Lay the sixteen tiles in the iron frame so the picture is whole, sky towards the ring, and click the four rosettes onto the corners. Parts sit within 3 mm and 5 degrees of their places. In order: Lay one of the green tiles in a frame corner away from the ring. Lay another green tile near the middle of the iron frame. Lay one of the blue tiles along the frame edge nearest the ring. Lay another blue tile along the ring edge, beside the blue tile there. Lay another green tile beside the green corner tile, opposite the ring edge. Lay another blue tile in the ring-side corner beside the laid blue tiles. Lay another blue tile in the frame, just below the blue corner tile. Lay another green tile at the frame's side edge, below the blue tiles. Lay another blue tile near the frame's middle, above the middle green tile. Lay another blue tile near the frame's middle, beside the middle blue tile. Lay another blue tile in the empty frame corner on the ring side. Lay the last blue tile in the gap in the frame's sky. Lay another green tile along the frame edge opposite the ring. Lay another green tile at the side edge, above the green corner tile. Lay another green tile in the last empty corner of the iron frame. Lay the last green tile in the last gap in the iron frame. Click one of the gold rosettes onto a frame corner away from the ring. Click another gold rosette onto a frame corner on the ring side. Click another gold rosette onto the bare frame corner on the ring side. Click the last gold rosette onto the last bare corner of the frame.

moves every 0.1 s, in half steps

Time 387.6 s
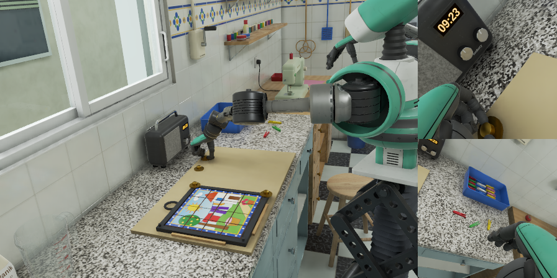C521 R629571621500600500426500568096t515488623i521606624m504606625r487607622l472604602e724562613 L487653602500600500574500433006t518469606i518440607m507456572r490460564l479461558e526573508

L502494499t500494498i501506498m500500497r500500497l501499497
L500484497m500500497r500500497
L497468484500498500500i501507497m500500497l500500498
L491458465500494500500m500500497r500500497l500500498
L483452435500490500500e481462439
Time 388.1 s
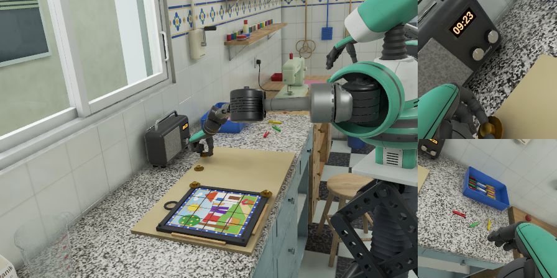C521 R629571621500600500426500568096t515488623i521606624m504606625r487607622l472604602e724562613 L486648598500600500576500435005t518468606i518440608m507456568r491460560l479460554e524570504

L479456412500486500500m500500497r499499497l500499498
L472470389500482500500
L468490376499480498500m500500497l500499498
L464498369499478498500m500499498r500499498e498490395
L466500367499478498500e507490396
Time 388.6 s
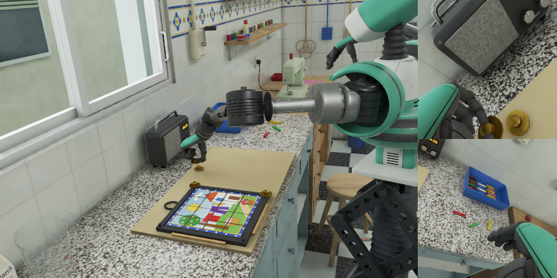C521 R629571621500600500426500568096t515488623i521606624m504606625r487607622l472604602e724562613 L478642567500600500586500449005t518468606i518440608m507456564r490458557l478459551e521565480

L467498369500478500500
L467500369500478500500
L466500367499478498500
L466500367499480498500
L466498370500480500500
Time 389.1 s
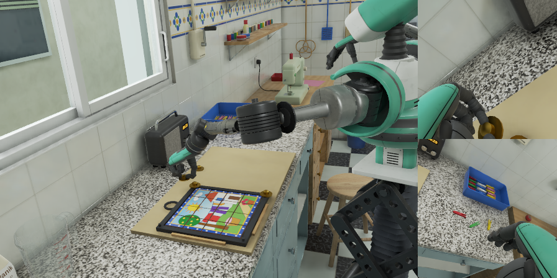C521 R629571621500600500426500568096t515488623i521606624m504606625r487607622l472604602e724562613 L470642534500600500594500466005t518468606i518440608m507455563r490458556l478459551e527566454

L466500370500478500500
L469500370499478498500
L467500369497478500500
L466498370498478501500
L466500373500480500500
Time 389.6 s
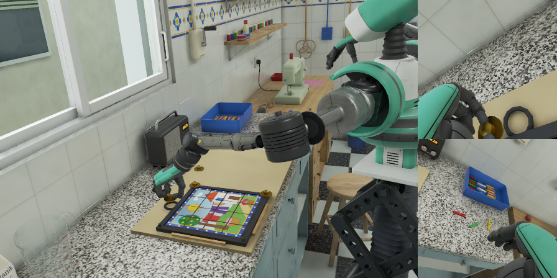C521 R629571621500600500426500568096t515488623i521606624m504606625r487607622l472604602e724562613 L461642500500600500599500485005t518468606i518440608m507455563r490458556l478459551e538569436

L471512382500482500500
L475522399500484500500e529510475
L481520426498486501500e519510486
L486516451498490501500
L493506477
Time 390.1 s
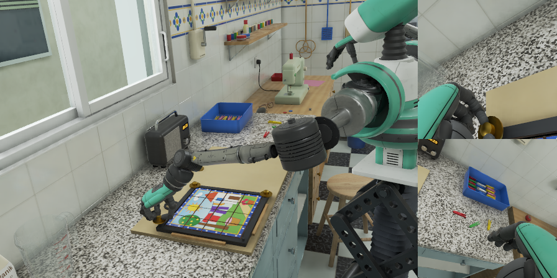C521 R629571621500600500426500568096t515488623i521606624m504606625r487607622l472604602e724562613 L456646480500600500600500497005t518468606i518440608m507455563r490458556l478459551e544571429

L501504492
hold
hold
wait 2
L500500500500500497500
L500502500
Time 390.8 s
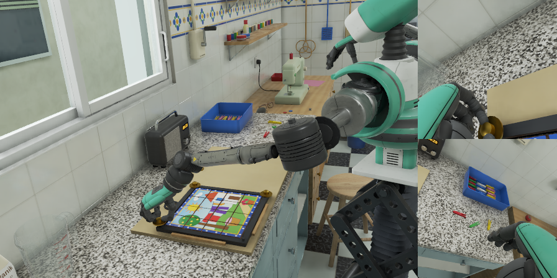C521 R629571621500600500426500568096t515488623i521606624m504606625r487607622l472604602e724562613 L456646480500600499600500497005t518468606i518440608m507455563r490458556l478459551e544571429

L500506500
L500510500
L499512498
L499512498
L500510500
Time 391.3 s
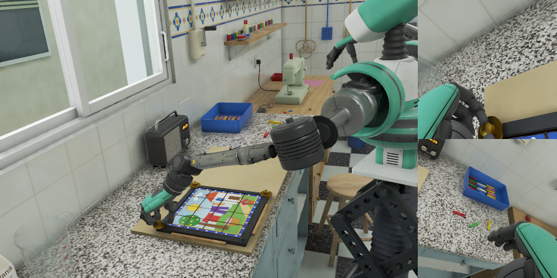C521 R629571621500600500426500568096t515488623i521606624m504606625r487607622l472604602e724562613 L456649479501600499600499497005t518468606i518440608m507455563r490458556l478459551e543570430

hold
hold
hold
L500504500
L500510500
